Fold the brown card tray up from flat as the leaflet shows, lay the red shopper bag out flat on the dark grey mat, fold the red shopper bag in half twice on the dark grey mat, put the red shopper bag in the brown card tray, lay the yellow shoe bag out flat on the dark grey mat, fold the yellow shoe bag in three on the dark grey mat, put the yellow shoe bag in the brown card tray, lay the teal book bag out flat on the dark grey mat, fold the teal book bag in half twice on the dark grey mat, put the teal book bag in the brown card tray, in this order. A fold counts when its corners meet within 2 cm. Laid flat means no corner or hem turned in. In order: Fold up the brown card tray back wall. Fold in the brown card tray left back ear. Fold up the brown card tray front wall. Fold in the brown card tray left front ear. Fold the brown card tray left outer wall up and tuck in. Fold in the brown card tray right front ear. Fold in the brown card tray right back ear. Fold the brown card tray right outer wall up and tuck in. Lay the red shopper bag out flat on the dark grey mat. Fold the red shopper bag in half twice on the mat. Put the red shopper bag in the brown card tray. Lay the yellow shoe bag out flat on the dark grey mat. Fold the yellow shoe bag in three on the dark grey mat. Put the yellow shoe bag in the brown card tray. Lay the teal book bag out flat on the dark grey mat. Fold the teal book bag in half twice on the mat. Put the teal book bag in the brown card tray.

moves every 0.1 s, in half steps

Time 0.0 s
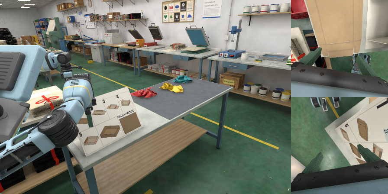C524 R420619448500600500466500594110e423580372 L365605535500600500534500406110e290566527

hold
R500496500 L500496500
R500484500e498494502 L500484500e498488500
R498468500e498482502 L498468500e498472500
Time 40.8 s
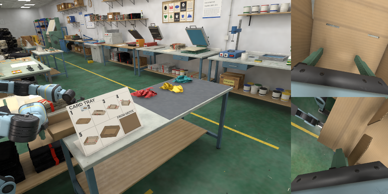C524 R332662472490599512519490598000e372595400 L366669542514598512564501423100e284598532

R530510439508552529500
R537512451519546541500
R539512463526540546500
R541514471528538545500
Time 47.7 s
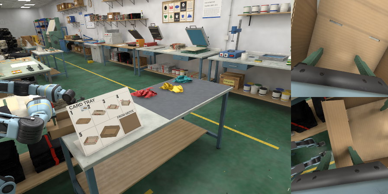C524 R330656501483594531585498553055e368605412 L367669542514598513564501423100e284598532

hold
hold
hold
R507536503496498503509
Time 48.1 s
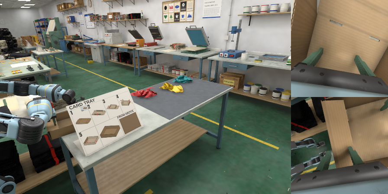C524 R331656501483594531585498553055e368605412 L367669542514598513564501423100e284598532

R512554508
R512554508498500502494
R506560501496500503484
R498556492
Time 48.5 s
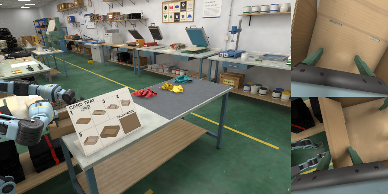C524 R333661503484593533585495553050e367607412 L367669542515598513564501423100e284598532

R491550488491500506484
R489546486
R492532489493500504490
R493498495498500502486
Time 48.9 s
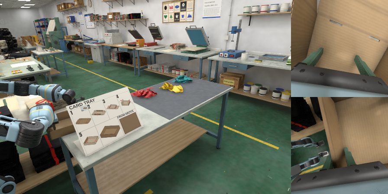C524 R331667501483594529585499553030e366610411 L367669542514598512564501423100e284598533

R491490494500500502490
R498490498500500502490
R498494498498500502480
R500494500
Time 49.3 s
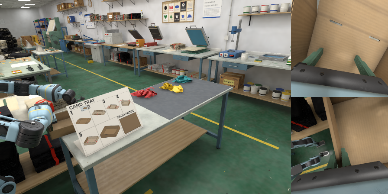C524 R329666499482594529585499553009e366610411 L367669542514598512564500423100e284598532

R505494503
R505494503500500500500
hold
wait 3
R498496500
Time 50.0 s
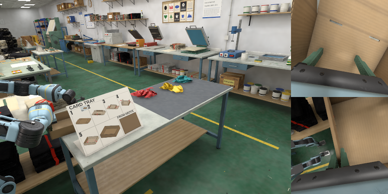C524 R329666499481594529585500553009e366610411 L367669542514598512564501423100e284598532

R494496499502500500506
R493498497
R493500495500500500510
R493502495500500500503
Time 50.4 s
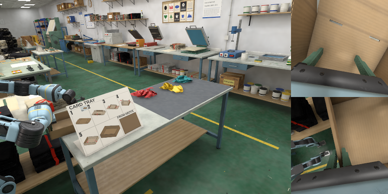C524 R328666499482594529585500553016e366610411 L367669542514598512564501423100e284598532

R498508498500500500495
R495512495
R495516495
R495518495
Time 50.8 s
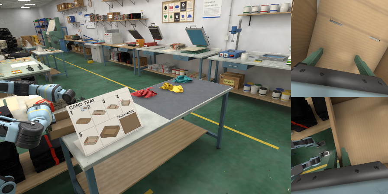C524 R328666499482594530585499553015e366610410 L366669541514598512564501423100e284598532

R495520497
R495520497
R495518497
R495516497
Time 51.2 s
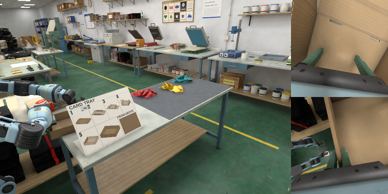C524 R328668499482594530585499553015e365611410 L366669541514598512564501423100e284598532

hold
hold
hold
R502502500500498500503
R507492503
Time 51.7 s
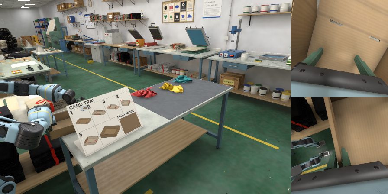C524 R328669499482594530585499553015e365611410 L366669541514598512564501423100e284598532

R509472504
R509454506
R507436505e516466507
R504428501498500500491e516460509
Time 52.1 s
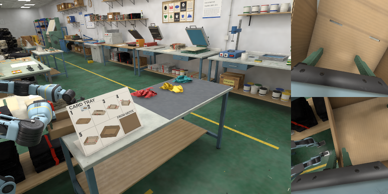C524 R329659500482594530584499554018e368607411 L366669541514598512564501423100e284598532

R502448502
R503474504500500500486
hold
R503506504
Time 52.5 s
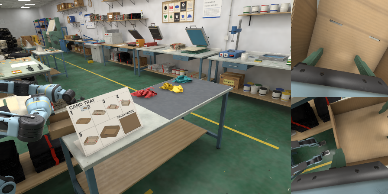C524 R329651500482594529584499554000e369603412 L367669541514598512564500423100e284598532

R504514501
R502520502
R502522502
R502520502
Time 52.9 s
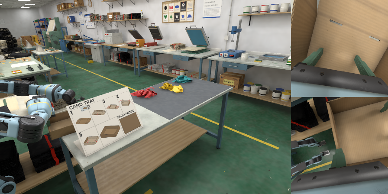C524 R330654500482594529584499554000e369604412 L367669541514598512564501423100e284598532

R502520502
hold
R500518500
hold
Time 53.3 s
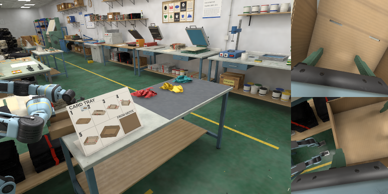C524 R330654500482594530584499554000e368604412 L367669541514598512564500423100e284598532

R500514500498502502515 L496520499496500501500
R500498500 L498486502496512501500
R498480500498500500526 L499444506498524500478e487470548
R495474503495498497500 L492408520500520498500e479450568
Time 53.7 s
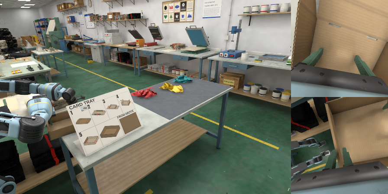C524 R330652500482594529585500553026e369604412 L367664542514598510557500418097e283595537

R495484505495500495511 L475404526498508500460
R495498505493502497500 L465410530498502500472
R497502505493500497503 L463412530498500500475
R497504505491500496500 L448426525498498502500
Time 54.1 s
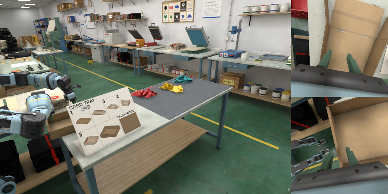C524 R329650501485596525585500553040e369602417 L360643548516598510553500415043e275585552

R495504507491500494500 L430440519497496505491e444470565
R495506507491500494500 L415446514497494505500e434472567
R495508507492500493500 L409450513497494505492e429478562
R495508507493500495500 L408452511495494505500e428480556
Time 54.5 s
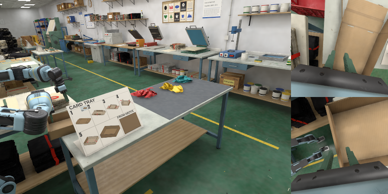C524 R328651502489598519585500553040e368601423 L346631551514599509556500417028e261579567

R497508505491500496500 L408454511495494505491
R495508505491500496500 L408454511497494505500
R495506507491500494500 L410452510497494505492
R495508507491500494500 L408454511497494505500
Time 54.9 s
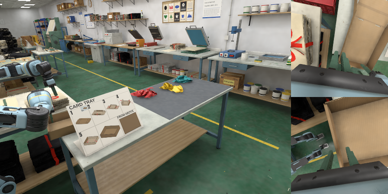C524 R327652504493599512585500553040e366601429 L323619554511599507560500420009e246575577

R495508507491500494500 L409454513497494505491
R495508507493500495500 L409454513495492505500
R495510507493500495500 L408450511495494505500e426474517
R497522505493500495500 L411446504495496507500
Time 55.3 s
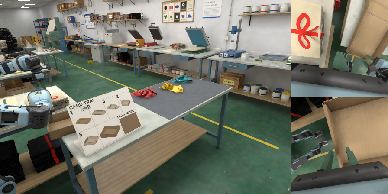C524 R326654506497600506585499553040e364600434 L303609557508600506563499423000e229571582

R495534505495500497500 L412442500494498509500
R496542503496500499500 L414442498492500512500e442464504
R497538505496500499500 L414440498490500512500e437456501
R497540505495500497500 L414440498490500512500e434456497
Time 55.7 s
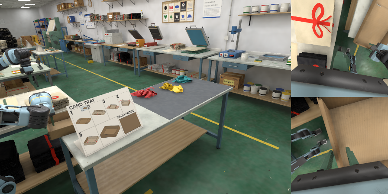C524 R326661507499600502585500553040e362603437 L287597557502600502564500423000e215563583

R497538505 L420446496492500510500e442464494
R499522504500500498500 L451464498e462480496
L484488499496500503500e487494499
Le500494498
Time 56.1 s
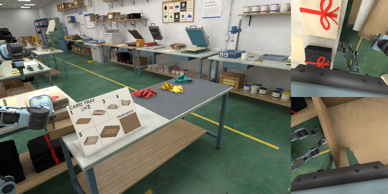C524 R325667507500600500585499553040e360605438 L273588556497600497564500423000e206558583

R500500500500500500487
hold
hold
hold
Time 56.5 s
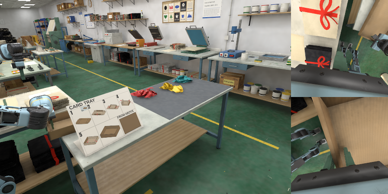C524 R325667507500600500585500553027e360605438 L273588556496600496564500423000e206558582

hold
R502500500500500500486
hold
R500500500 L500500500
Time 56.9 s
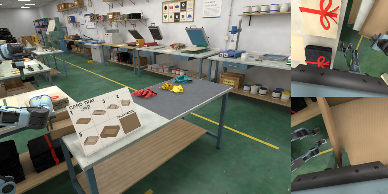C524 R325667507500600500585499553013e360605438 L273588556496600496564500423000e206558582

hold
R500500500500500500487
hold
hold
hold
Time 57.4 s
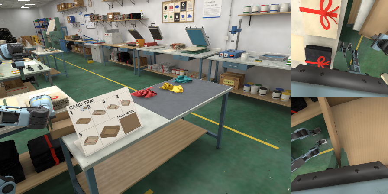C524 R325667507500600500585500553009e360605438 L273588556496600496564500423000e206558582

hold
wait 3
R496500499 L498498498
hold
R498500498
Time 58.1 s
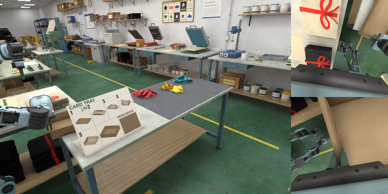C524 R325667507500600500585500553009e360605438 L273588556496600496564500423000e206558582

hold
hold
R500464500
R500428500
R500412502
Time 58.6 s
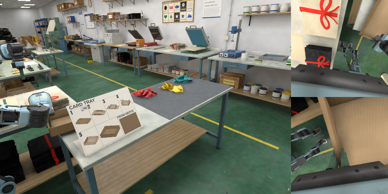C524 R325659507500600500585500553009e361601439 L273588556496600496564500423000e206557582

R500414500
R500416498
R499416496
R498412492500498500500
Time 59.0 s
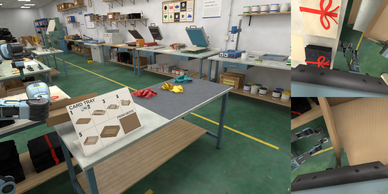C524 R324640507500600500585500553009e364593440 L273588556496600496564500423000e206558582

R499408486500496500500e517436503
R500404480500494500500e520422496
R499398474500494498500e516412489
R498396470502492498500e512406481
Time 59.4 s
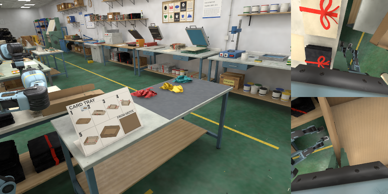C524 R324619502500600500583500556009e367577439 L273588556496600496564499423000e206558582

R497400466500492500500e507402476
R497402468500492500500e503412475
R497398468500492500500e498408470
R497402468500494500500e493414469
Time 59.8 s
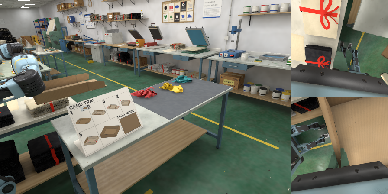C524 R323597495500600500579500562009e368556433 L273588556496600496564499423000e206558582

R498406470500494498500e491418465
R498440482e493446475
hold
R502500500500500500500
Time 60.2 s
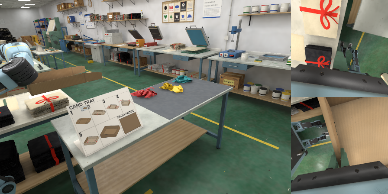C524 R323584491500600500577500564009e366545428 L273588556496600496564500423000e206558582

hold
R500500500
B500499500
B499498501
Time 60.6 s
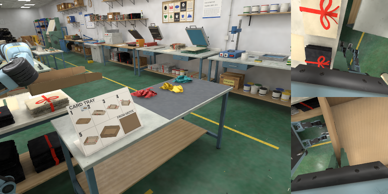C524 R323584491500600500577500564009e367545428 L273588556496600496564499423000e206558582

B499496503
B499494504
B499492504
B498490505
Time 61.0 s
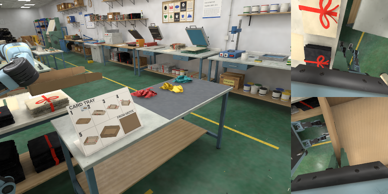C524 R324584489500600500576500565009e368545427 L273588554496600496564499423000e206558580

B497489506
B497487507
B497486507
B497484508
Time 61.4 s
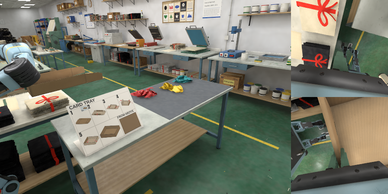C524 R326584486500600500575500566009e371545425 L273588550497600496566499425000e206558574

B497482510
B496480511
B495479511
B495478512
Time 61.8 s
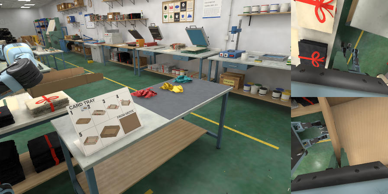C524 R328584482500600500573500568009e376545421 L274588544497600496568499427000e206558565

B495477513
B495475513
B495474514
B495472515
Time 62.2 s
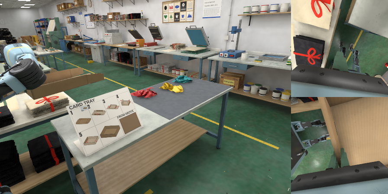C524 R332584476500600500570500571009e382545417 L275588536497600496571499429000e206558554

B495471516
B494470516
B493469517
B493467517
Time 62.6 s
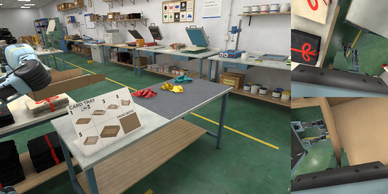C524 R337584468500600500566500575009e389545412 L277588524497600496575499433000e207558540

B494467518
R502500500502500500500 B494466518
B493465519
B493464520
